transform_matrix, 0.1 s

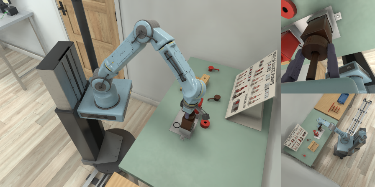R 546 -170 154, 0 1 -100, -50 -87 -1, 48. Base. Camera 434 -776 925, -14 68 -72, 99 15 -4
matrix: 0.865 -0.501 0.000 0.546 -0.501 -0.865 0.007 -0.170 -0.004 -0.006 -1.000 0.154; gripper: 0.048
base: 0.000 0.000 0.000

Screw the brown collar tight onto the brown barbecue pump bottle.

matrix: 0.865 -0.501 -0.007 0.546 -0.501 -0.865 0.003 -0.169 -0.008 0.001 -1.000 0.152; gripper: 0.060
